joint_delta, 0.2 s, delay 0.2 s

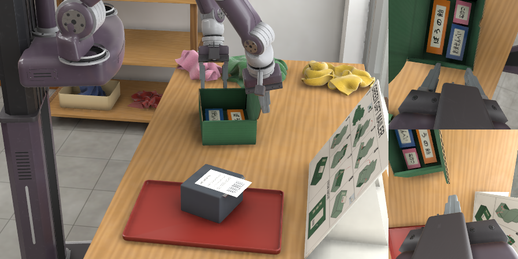R joints 12 38 27 79 33 34 -129, 530 -222 168, 17 27 -95, 99 -3 16, 0. L joints 5 26 64 67 48 35 -139, 422 126 85, -1 -43 -90, -100 2 0, 60. Torso joints 793. Base. Camera 262 -1771 896, 5 89 -45, 100 -5 0

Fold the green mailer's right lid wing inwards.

R483543464447468532557500 L492512502493505490503500 B500500500
